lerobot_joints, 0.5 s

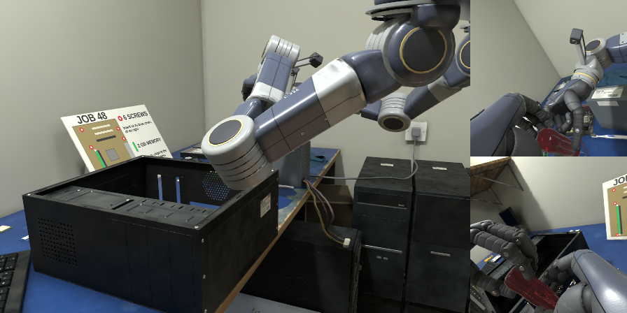R joints 16 60 -52 52 114 -75 -6, 536 51 255, -63 66 -41, 70 71 6, 24, tips 15 27 124, 24 67 126, 6 65 124, -10 43 56, -22 42 51. L joints 48 62 -70 117 43 -62 35, 515 67 297, 33 -30 -90, -82 37 -43, 35, tips 15 -22 124, 21 -72 125, 5 -72 125, -13 -72 121, -28 -74 109. Torso joints 670. Base. Camera -177 801 411, 72 -65 -24, -67 -74 -2
{"right_j1.pos": 16.2, "right_j2.pos": 60.4, "right_j3.pos": -51.9, "right_j4.pos": 52.0, "right_j5.pos": 114.1, "right_j6.pos": -75.5, "right_j7.pos": -6.2, "right_grip.pos": 25, "right_thumb_x.pos": 15.1, "right_thumb_y.pos": 26.6, "right_thumb_z.pos": 124.2, "right_index_x.pos": 24.0, "right_index_y.pos": 66.7, "right_index_z.pos": 125.7, "right_middle_x.pos": 6.0, "right_middle_y.pos": 64.5, "right_middle_z.pos": 124.2, "right_ring_x.pos": -9.9, "right_ring_y.pos": 42.8, "right_ring_z.pos": 56.0, "right_little_x.pos": -21.7, "right_little_y.pos": 42.0, "right_little_z.pos": 50.8, "left_j1.pos": 47.8, "left_j2.pos": 61.5, "left_j3.pos": -69.5, "left_j4.pos": 117.3, "left_j5.pos": 43.4, "left_j6.pos": -62.5, "left_j7.pos": 35.1, "left_grip.pos": 37, "left_thumb_x.pos": 14.9, "left_thumb_y.pos": -21.6, "left_thumb_z.pos": 124.4, "left_index_x.pos": 20.8, "left_index_y.pos": -72.4, "left_index_z.pos": 125.1, "left_middle_x.pos": 4.5, "left_middle_y.pos": -71.6, "left_middle_z.pos": 125.3, "left_ring_x.pos": -12.9, "left_ring_y.pos": -72.5, "left_ring_z.pos": 121.4, "left_little_x.pos": -27.7, "left_little_y.pos": -74.2, "left_little_z.pos": 108.8, "t1.pos": 669.5, "forward.pos": 0.0, "left.pos": 0.0, "turn_left.pos": 0.0}

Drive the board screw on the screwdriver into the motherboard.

{"right_j1.pos": 16.2, "right_j2.pos": 60.4, "right_j3.pos": -51.9, "right_j4.pos": 52.0, "right_j5.pos": 114.2, "right_j6.pos": -75.5, "right_j7.pos": -6.2, "right_grip.pos": 9, "right_thumb_x.pos": 19.1, "right_thumb_y.pos": 54.6, "right_thumb_z.pos": 114.2, "right_index_x.pos": 21.5, "right_index_y.pos": 49.0, "right_index_z.pos": 119.8, "right_middle_x.pos": 6.0, "right_middle_y.pos": 55.5, "right_middle_z.pos": 121.2, "right_ring_x.pos": -10.1, "right_ring_y.pos": 43.0, "right_ring_z.pos": 55.8, "right_little_x.pos": -21.4, "right_little_y.pos": 42.0, "right_little_z.pos": 50.8, "left_j1.pos": 47.8, "left_j2.pos": 61.5, "left_j3.pos": -69.5, "left_j4.pos": 117.3, "left_j5.pos": 43.4, "left_j6.pos": -62.5, "left_j7.pos": 35.1, "left_grip.pos": 25, "left_thumb_x.pos": 14.9, "left_thumb_y.pos": -28.3, "left_thumb_z.pos": 124.4, "left_index_x.pos": 20.8, "left_index_y.pos": -66.9, "left_index_z.pos": 125.1, "left_middle_x.pos": 3.5, "left_middle_y.pos": -67.1, "left_middle_z.pos": 125.3, "left_ring_x.pos": -12.9, "left_ring_y.pos": -65.9, "left_ring_z.pos": 121.4, "left_little_x.pos": -27.8, "left_little_y.pos": -67.3, "left_little_z.pos": 108.9, "t1.pos": 669.6, "forward.pos": -0.1, "left.pos": 0.0, "turn_left.pos": 0.0}
